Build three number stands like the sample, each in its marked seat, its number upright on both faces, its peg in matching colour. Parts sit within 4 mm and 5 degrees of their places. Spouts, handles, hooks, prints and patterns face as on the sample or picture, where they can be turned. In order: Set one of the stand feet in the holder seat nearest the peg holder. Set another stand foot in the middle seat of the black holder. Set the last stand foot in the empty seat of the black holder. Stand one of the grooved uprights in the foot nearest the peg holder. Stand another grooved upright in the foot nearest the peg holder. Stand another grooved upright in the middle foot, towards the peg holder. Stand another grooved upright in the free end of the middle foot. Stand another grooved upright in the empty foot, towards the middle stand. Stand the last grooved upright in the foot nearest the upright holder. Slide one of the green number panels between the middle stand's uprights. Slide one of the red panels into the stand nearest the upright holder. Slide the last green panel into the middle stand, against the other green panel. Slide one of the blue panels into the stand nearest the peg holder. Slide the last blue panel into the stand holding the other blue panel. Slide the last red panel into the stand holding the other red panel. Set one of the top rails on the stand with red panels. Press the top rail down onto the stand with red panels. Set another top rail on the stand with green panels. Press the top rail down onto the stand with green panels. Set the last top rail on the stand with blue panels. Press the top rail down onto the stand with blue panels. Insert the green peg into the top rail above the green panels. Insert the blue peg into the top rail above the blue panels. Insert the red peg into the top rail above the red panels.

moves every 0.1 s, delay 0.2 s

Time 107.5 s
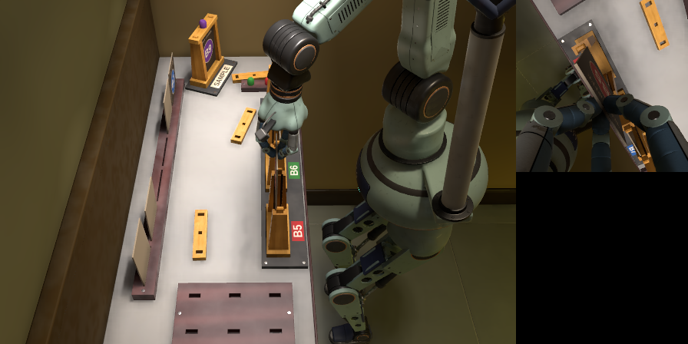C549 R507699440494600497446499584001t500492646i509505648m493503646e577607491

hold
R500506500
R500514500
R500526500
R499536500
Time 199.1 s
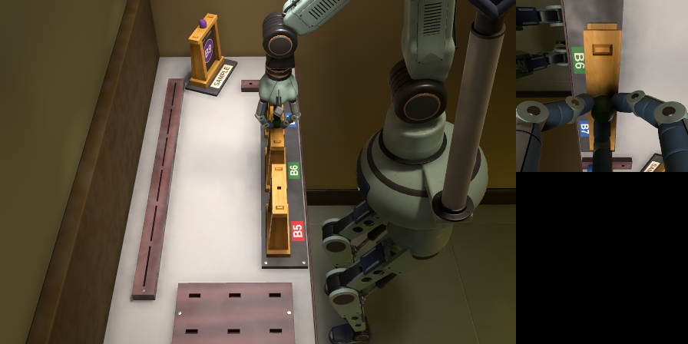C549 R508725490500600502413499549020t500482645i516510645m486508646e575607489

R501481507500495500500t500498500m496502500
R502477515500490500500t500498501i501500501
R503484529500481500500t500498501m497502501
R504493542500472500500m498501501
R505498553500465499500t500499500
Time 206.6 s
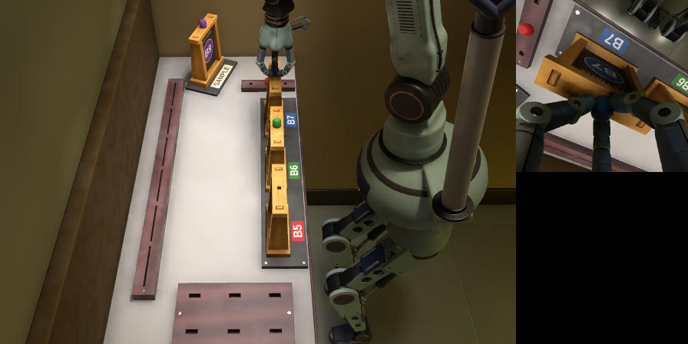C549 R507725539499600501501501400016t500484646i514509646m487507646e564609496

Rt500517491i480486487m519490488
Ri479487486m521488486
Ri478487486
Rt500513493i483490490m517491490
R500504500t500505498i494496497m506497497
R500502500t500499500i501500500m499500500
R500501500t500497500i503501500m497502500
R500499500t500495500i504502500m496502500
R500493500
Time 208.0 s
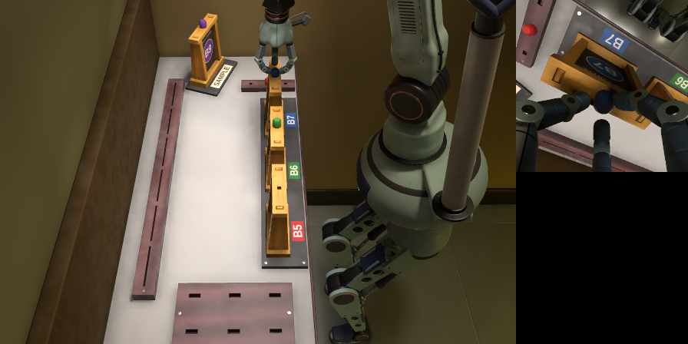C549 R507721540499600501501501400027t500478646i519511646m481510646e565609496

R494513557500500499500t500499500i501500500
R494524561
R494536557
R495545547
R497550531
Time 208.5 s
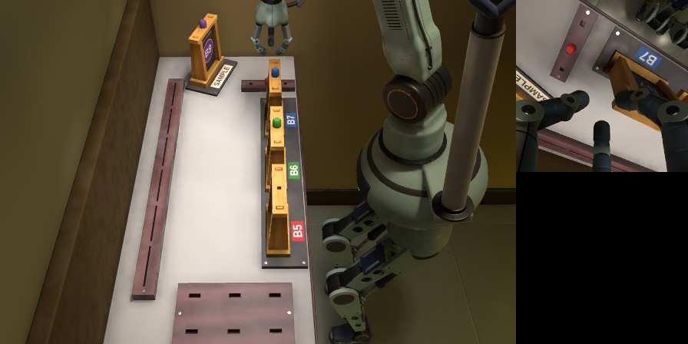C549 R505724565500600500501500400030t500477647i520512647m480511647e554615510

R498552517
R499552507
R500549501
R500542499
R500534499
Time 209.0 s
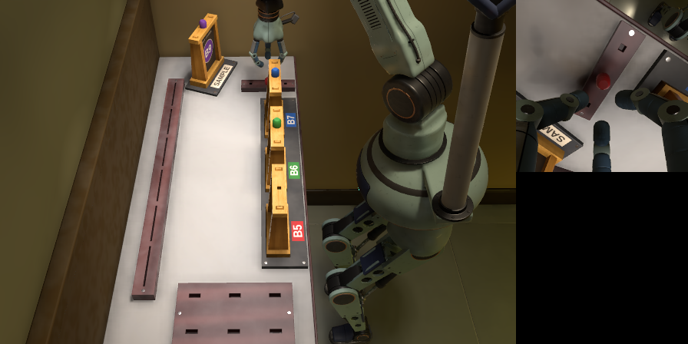C549 R503750580500600500501500400031t500476647i520512646m480511647e542628529

R500520500
R500509500
R500503500500500500500
hold
hold
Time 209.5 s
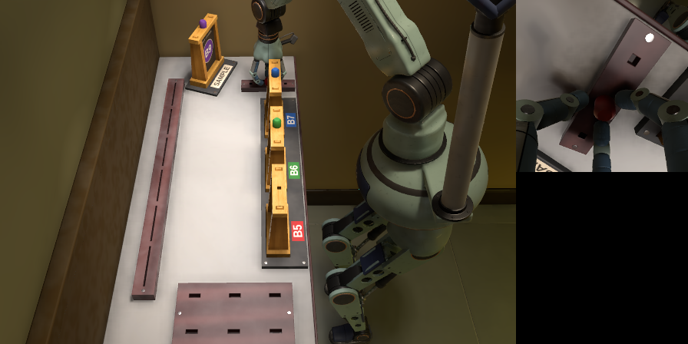C549 R503765580500600500501500400031t500476647i520512646m480511647e537636534

hold
R500500498
R499500497
R499500497
R500500499500499500500
R500500500
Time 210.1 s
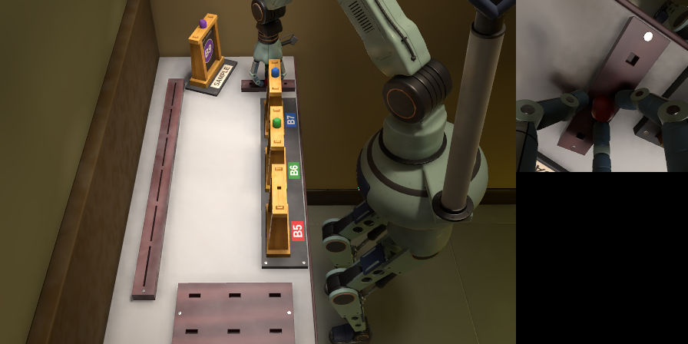C549 R503765579500600500501500400031t500476647i520512646m480511647e536636534

hold
Rt500505500i496498500m505498500
hold
Rt500505500i496498500m505497500
Rt500505500i496497500m505497500
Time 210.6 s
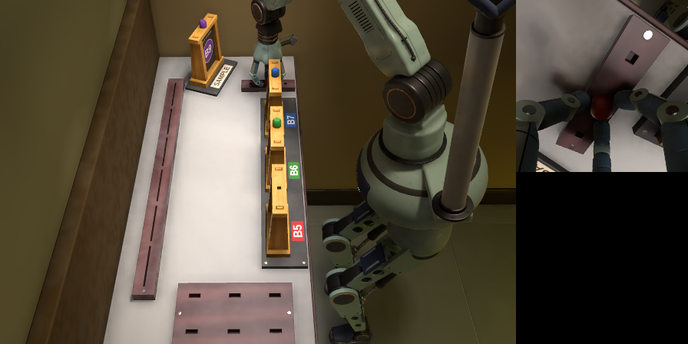C549 R503765579500600500502500400026t500479647i519511647m482510647e536636534

Ri496497500
Rt500502499i497498499m503498499
Rt500505497i493496496m506497496
Rt500506497
R500499500t500505498i495497497m504498498
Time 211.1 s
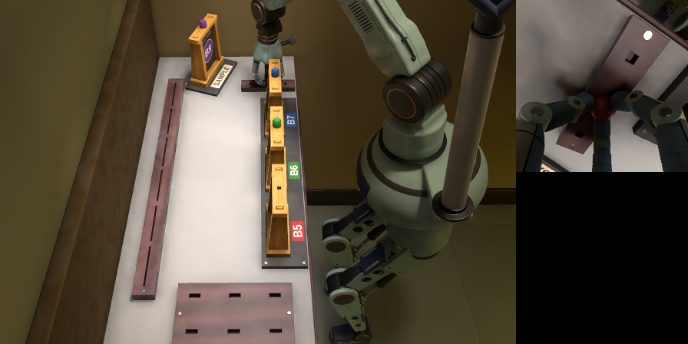C549 R503765579500600500502500400018t500482647i516509647m486508647e536636534

R500495500t500504498
R500489500
R500476499m504498498
R500464500
R501457500
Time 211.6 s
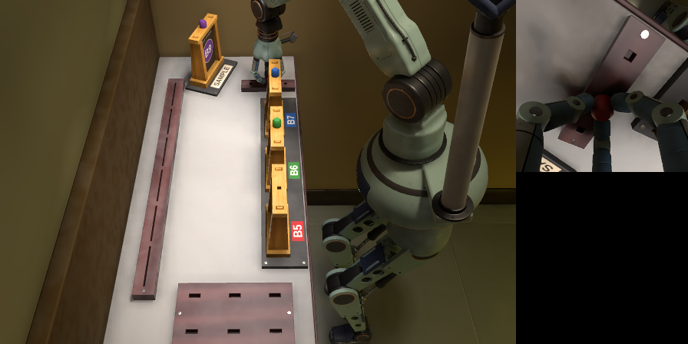C549 R503762579500600500501500400018t500483646i515510646m487508646e537634533

R501452500
R500450499
R500451495t500505498i494495497m505497497
R500451485t500506498m506497497
R501452473t500506497i493494496
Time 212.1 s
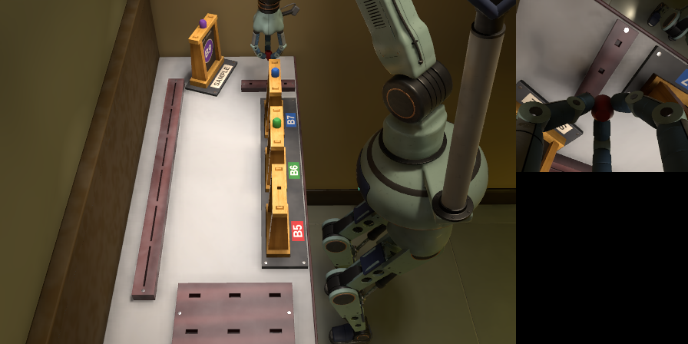C549 R503737579499600501501501400018t500483646i515510646m487508646e546624524

R502457458
R502463445499500500500
R502475438
R503487437
R502496438
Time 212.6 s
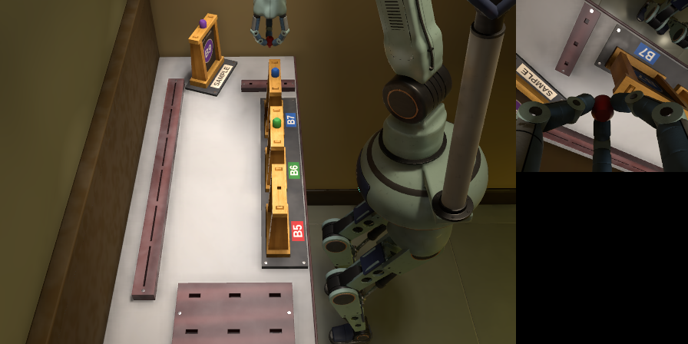C549 R504714558499600501501501400017t500483646i515509646m487508646e558612505

R502500437
R502501436
R502501435
R502501436
R502501436
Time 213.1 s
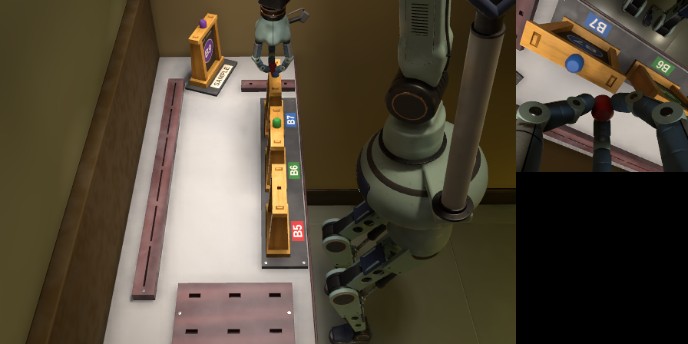C549 R505712524499600501501501400017t500483646i515509646m487508646e573607490

R502501437
R502501436
R502501435
R502501437
R501501435
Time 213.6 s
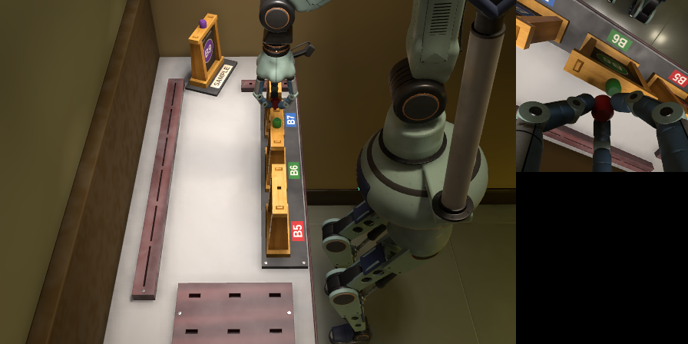C549 R506712490499600501501501400017t500483646i515509646m487508646e583606489

R501502436
R501504436
R502507437
R501514445
R501519456
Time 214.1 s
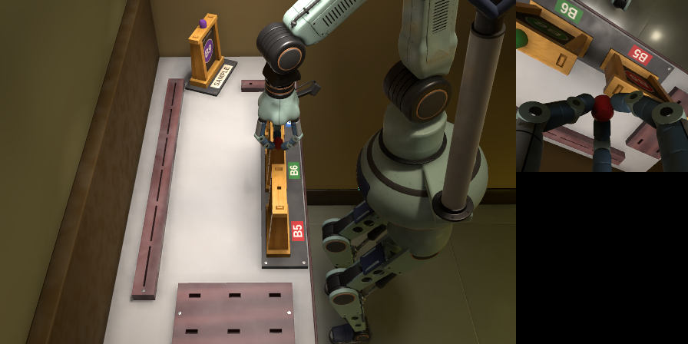C549 R507712456499600501501501400017t500483646i515509646m487508646e577607490

R500517471
R500512485
R500508494t500505498i494494496m504497498
R500504499t500504499i495495497m503498499
R500502500
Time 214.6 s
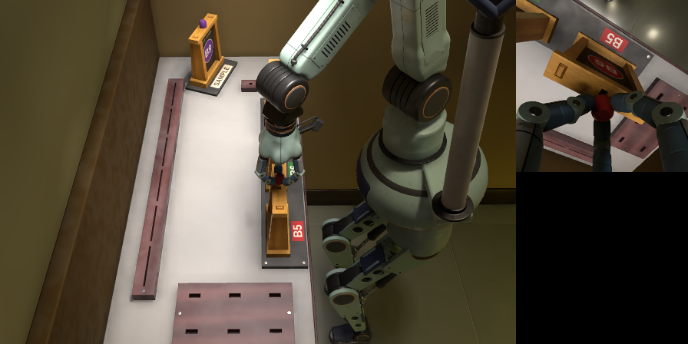C549 R508720439499600500501500400017t500483646i515509646m487508646e567609483

hold
hold
hold
R500502500501500501500t500508496i491493495m507496496
R501503500502500501500t500513494i486490492m513493493
R501505500502500501500t500514493i484489490m514492491
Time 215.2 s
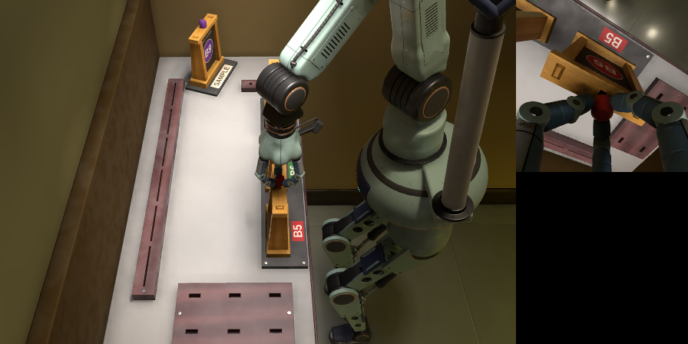C549 R508720439499600499501499400018t500483647i515509646m487507646e566609483

R500507500t500514493i483489490m515492491
R500509500
R500510500
R500511500t500516491i480487487m517490489
R500511500t500518490i477485485m520488487
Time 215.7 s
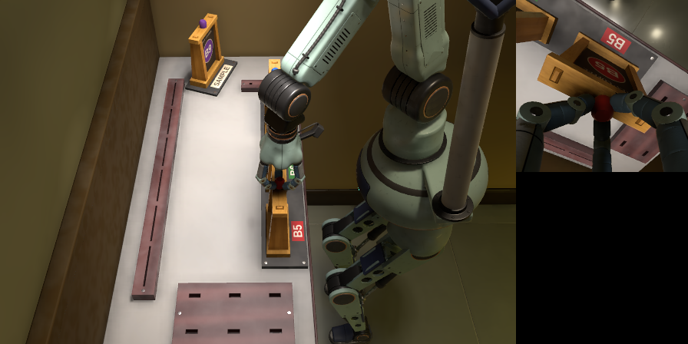C549 R508723439498600502501502400016t500484646i515509646m488507645e565609482

R500508500t500521489i475484482m523487485
Rt500523487i472484480m527484479
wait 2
R500504500t500512494i485491492m515492491
R500503500t500500501i499500500m500500501
R500502500t500498500i502501500m498501500
R500500500t500496500i503502500m497502500
R500496500t500489500i509505500m489506500
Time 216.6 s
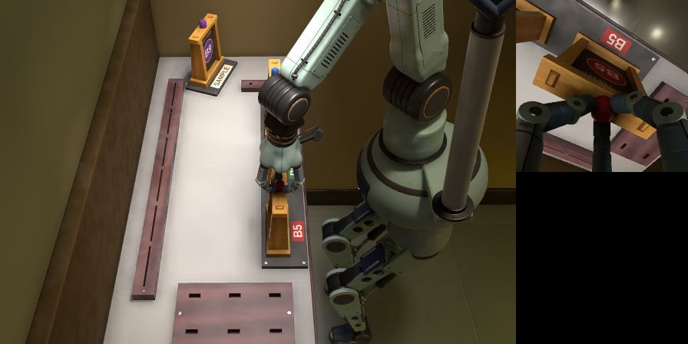C549 R508725439498600502501502400016t500484646i515509645m487507645e563610481

R500488500t500478500i520511501m479512500
R500474500t500483500i515508501m483510501
R500463500499500499500m490506501
R500460500t500498500
R500464500499500499500
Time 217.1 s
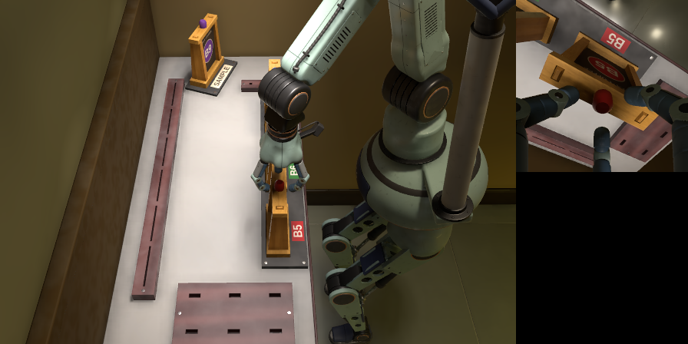C549 R508720439498600502501502400055t500463646i531518646m470517646e566609483

R500474500t500500501
R499486500499500499500
hold
R500499500
hold
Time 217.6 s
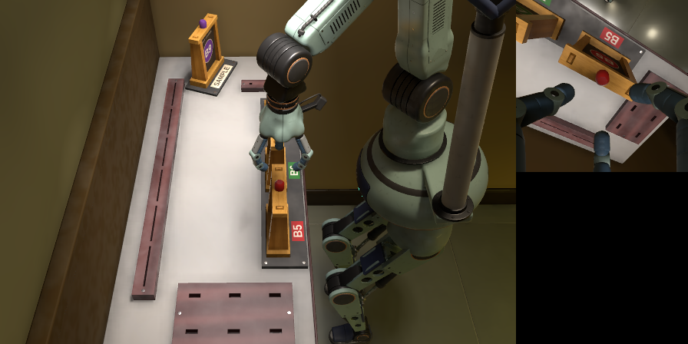C549 R508704439499600500502500400061t500461647i533519646m467519647e573607487

hold
hold
hold
hold
hold
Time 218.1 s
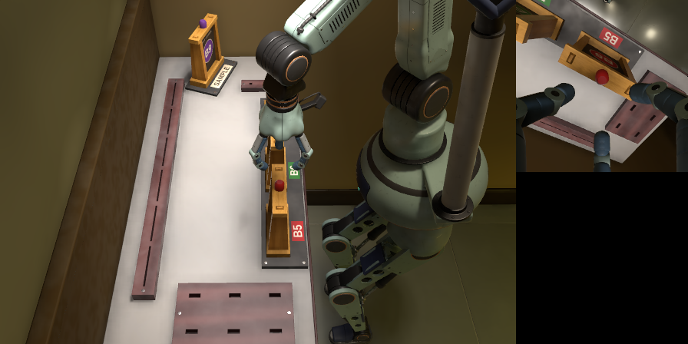C549 R508704439500600500501500400061t500461647i533519646m467519647e573607487

hold
hold
hold
hold
hold
